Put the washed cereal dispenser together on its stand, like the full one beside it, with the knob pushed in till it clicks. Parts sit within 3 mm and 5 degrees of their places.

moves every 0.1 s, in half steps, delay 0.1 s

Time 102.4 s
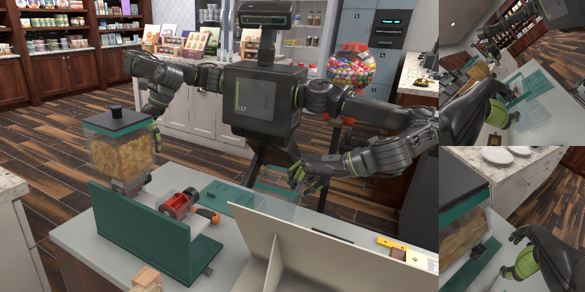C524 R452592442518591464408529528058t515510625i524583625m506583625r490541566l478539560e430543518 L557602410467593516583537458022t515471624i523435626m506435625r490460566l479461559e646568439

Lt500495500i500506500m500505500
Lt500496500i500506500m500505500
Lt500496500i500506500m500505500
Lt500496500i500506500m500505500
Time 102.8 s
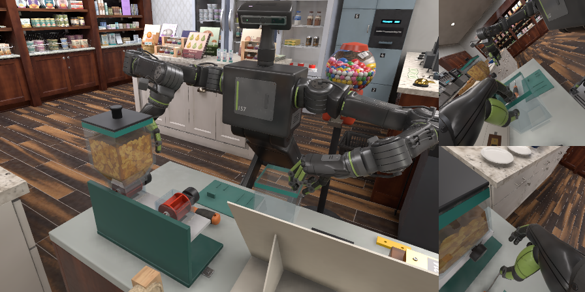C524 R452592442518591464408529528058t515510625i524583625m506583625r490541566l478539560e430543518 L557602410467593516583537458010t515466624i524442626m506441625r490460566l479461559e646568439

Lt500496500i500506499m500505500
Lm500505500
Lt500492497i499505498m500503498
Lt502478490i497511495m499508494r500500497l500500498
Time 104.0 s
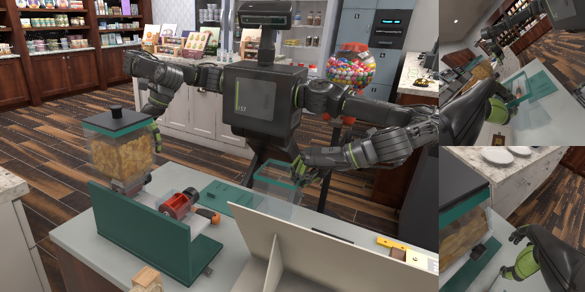C524 R452592442518591464408529528058t515510625i524583625m506583625r490541566l478539560e430543518 L556595410467593514586536464000t514460623i524449625m507447625r490460560l479461554e647567440

L461424508500464502500
Re500500500 L451426508500464502500e495484495
L445428509500464500500t507466481r499499499l500499499
L442432507500462500500
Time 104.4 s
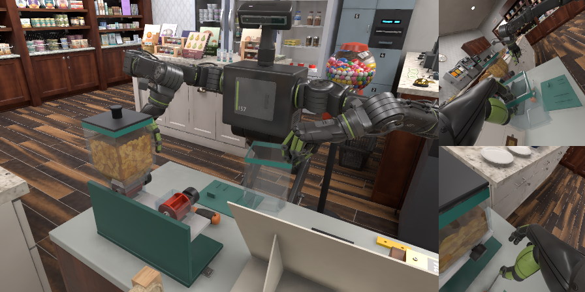C524 R452592442518591464408529528058t515510625i524583625m506583625r490541566l478539560e430543518 L548580411464593506592536485000t514460623i524449625m507447625r490459557l479460552e648564440

L440436507500460502500
L436436506498462502500r500499499l500499499
L434438506498462502500
L430442505500462502500
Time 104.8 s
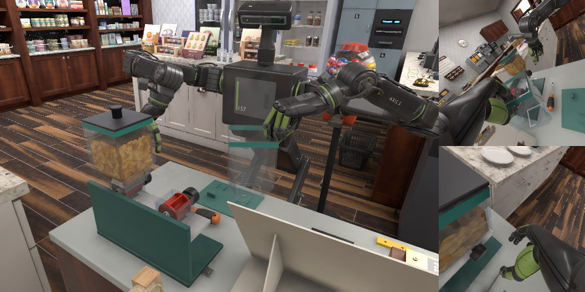C524 R452592442518591464408529528058t515510625i524583625m506583625r490541566l478539560e430543518 L535567411465593495593536512000t514460623i524449625m507447625r490458557l478459552e640561433

L428446503500462502500
L427450501500460502500
L425454499500460502500e412450467
L422460496498462502500
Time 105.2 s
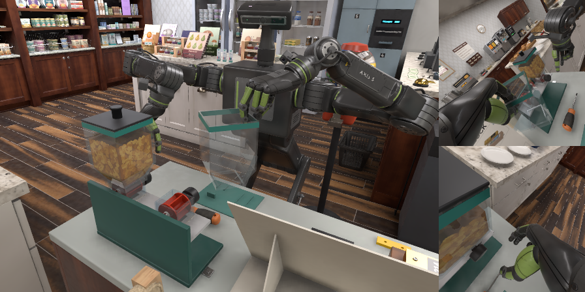C524 R452592442518591464408529528058t515510625i524583625m506583625r490541566l478539560e430543518 L519555411467593486585536538000t514460623i524449625m507447625r490458556l478458551e624554423

L422466492498462500500
L421478486500462500500
L422490482500462500500
L429504474498462500500
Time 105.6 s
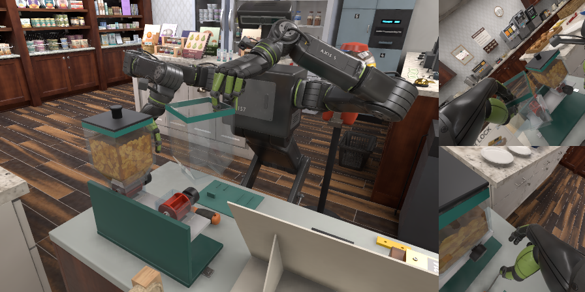C524 R452592442518591464408529528058t515510625i524583625m506583625r490541566l478539560e430543518 L502549408473593477572536560000t514460623i524449625m507447625r490458556l478458551e602543419

L439516471498464500500
L455522473498472500500
L470524478498478500500
L486514488
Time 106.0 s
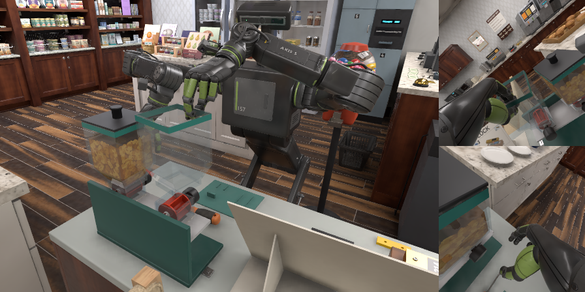C524 R451592442518591464409529528058t515510625i524583625m506583625r490541566l478539560e430543518 L488552402480593470554536576000t514460623i524449625m507447625r490458556l478458551e584540419

L497504496500496502500t508466481i494519490m498518489r500499500
hold
L504496501498500500500
hold
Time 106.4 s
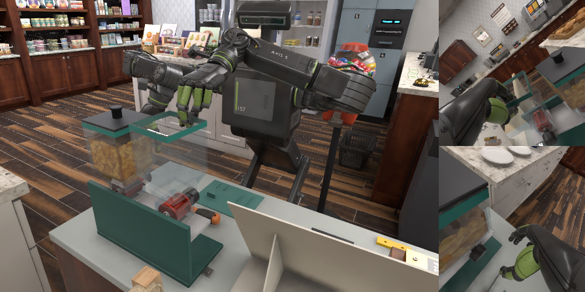C524 R451592442518591464409529528058t515510625i524583625m506583625r490541566l478539560e430543518 L486554400481593470550536579000t515460623i524449625m506447625r490457556l478458551e581540419

hold
hold
hold
hold
L504496501
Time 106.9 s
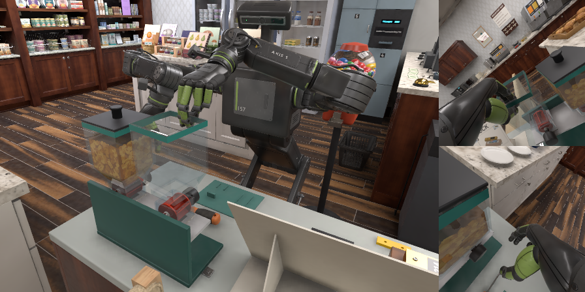C524 R451592442518591464409529528058t515510625i524583625m506583625r490541566l478539560e430543518 L487554400481593469550536579000t515460623i524449625m506447625r490457556l478458551e581540419

Le504494501
L502496502
hold
hold
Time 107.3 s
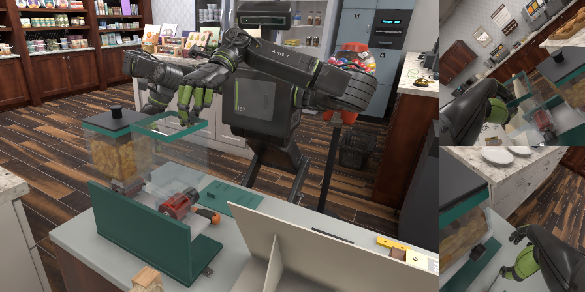C524 R451592442518591464409529528058t515510625i524583625m506583625r490541566l478539560e430543518 L487554400481593469550536579000t515460623i524449625m506447625r490457556l478458551e581540420

L500500502500496502500
L500502502500490502500
L498506500500488502500
L498508500499488504500
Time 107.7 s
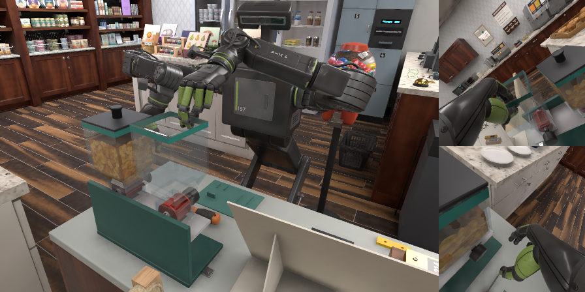C524 R451592442518591464409529528058t515510625i524583625m506583625r490541566l478539560e430543518 L487555400482593469547536581000t515460623i524449625m506447625r490457556l478458551e580540420

L498510502498490502500
L500512502500494502500
L502514502
L502514502
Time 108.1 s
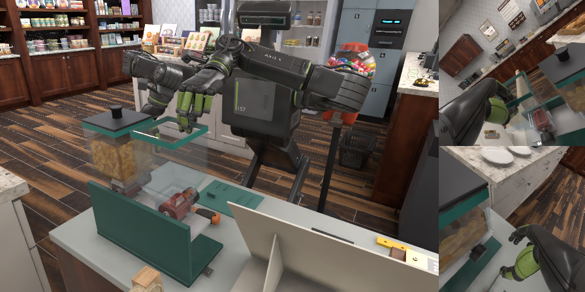C524 R451592442518591464409529528058t515510625i524583625m506583625r490541566l478539560e430543518 L486557400482593468541536584000t515460623i524449625m506447625r490457556l478458551e578541420

L502510502
L502506502
L502502502
hold
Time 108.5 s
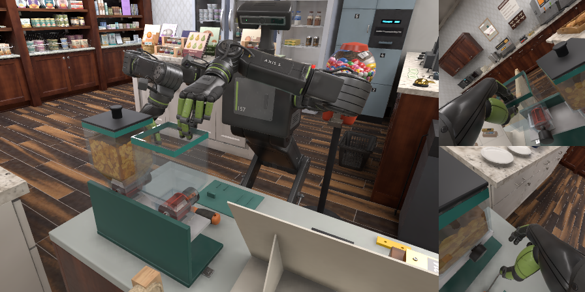C524 R451592442518591464409529528058t515510625i524583625m506583625r490541566l478539560e430543518 L486560400482593468540536584000t515460623i524449625m506447625r490457556l478458551e578542419

hold
Lt505481492i497510495m499509495
Lt500501500i500501500m500501500
Lt500502500i500498500m500498500
Lt500504500i500496500m500496500
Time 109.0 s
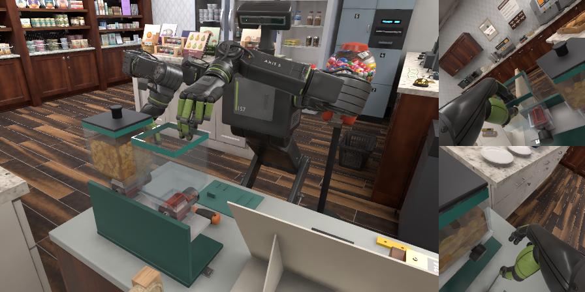C524 R451592442518591464409529528058t515510625i524583625m506583625r490541566l478539560e430543518 L486561400482593468540536584000t514462624i525448626m506446625r490457556l478458551e579542419

Lt500509500i500487500m500489500r500501502l500501501
Lt501520500i499483499m500481500r500500504l501502505
Lt501515500i500482500m500485500r500501504l500501503
Lt500509500i500489500r500502506l501501505
